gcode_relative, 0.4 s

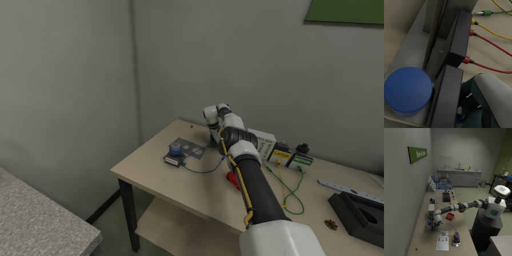R 509 -667 18, 31 -15 -94, -93 -26 -27, 0, tips 14 37 104, 18 58 108, 7 45 63, -10 43 56, -22 42 51. Base. Head -43 20. Camera 155 -66 464, 61 -64 -46, -67 -73 13

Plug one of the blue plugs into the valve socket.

G91 G1 X0.3 Y2.8 Z-2.9 A0.3 B0.3 C-0.2 S0.0
